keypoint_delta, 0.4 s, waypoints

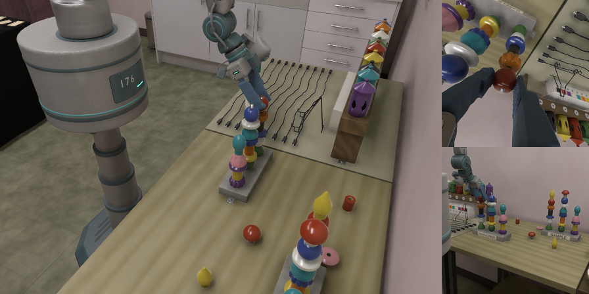R 131 511 864, 54 82 -21, 36 1 93, 40. Base. Camera 731, 0 62 78, 100 0 0

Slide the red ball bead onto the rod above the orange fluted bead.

R499509501495499485506500513 B500500500
